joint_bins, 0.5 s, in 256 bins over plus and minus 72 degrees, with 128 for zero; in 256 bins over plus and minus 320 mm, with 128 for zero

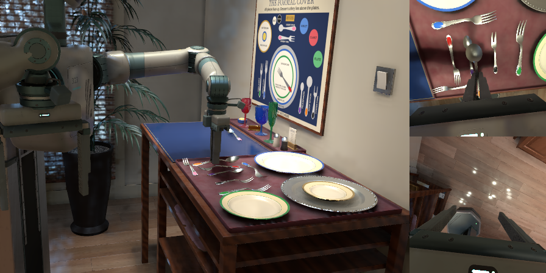R joints 109 105 -79 130 -75 115 -102, 274 -552 220, 0 0 -100, -77 -64 0, 128. L joints 97 42 -103 118 90 -80 101, 527 184 71, 1 0 -100, 43 -90 0, 8. Torso joints 656. Base. Camera 624 -1240 532, -9 96 -26, 99 11 4

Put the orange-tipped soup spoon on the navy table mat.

128 128 128 128 128 128 128 255 132 163 125 142 126 124 106 0 128 128 128 128
